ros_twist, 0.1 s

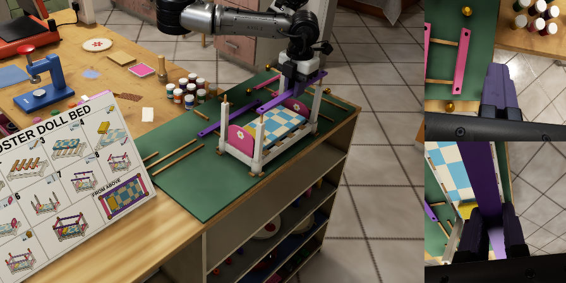R 657 -99 230, 0 0 -100, 99 14 0, 19. L 299 143 201, -9 -60 -79, -97 -12 21, 0. Base. Camera 1293 -849 817, -63 46 -63, 59 81 1

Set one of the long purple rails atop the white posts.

right_twist: {linear: {x: -0.003, y: 0.004, z: -0.034}, angular: {x: 0.00, y: 0.00, z: 0.00}}
right_gripper: {position: 0.000}
left_twist: {linear: {x: 0.000, y: 0.000, z: 0.000}, angular: {x: 0.00, y: 0.00, z: 0.00}}
left_gripper: {position: 0.000}
cmd_vel: {linear: {x: 0.000, y: 0.000}, angular: {z: 0.00}}
